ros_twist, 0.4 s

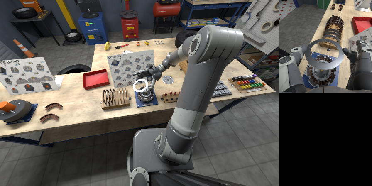R 488 120 186, -30 78 -55, 94 34 -2, 113, tips 0 -71 176, 30 100 174, 0 65 178, -30 97 175. Camera 13 154 745, 58 -2 -82, -4 -100 0

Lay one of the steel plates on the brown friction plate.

twist: {linear: {x: 0.012, y: -0.109, z: -0.105}, angular: {x: 0.56, y: 0.14, z: 0.08}}
gripper: {position: 0.099}
thumb: {thumb_x: 0.000, thumb_y: 0.000, thumb_z: 0.000}
index: {index_x: 0.000, index_y: 0.000, index_z: 0.000}
middle: {middle_x: 0.000, middle_y: 0.000, middle_z: 0.000}
ring: {ring_x: 0.000, ring_y: 0.000, ring_z: 0.000}
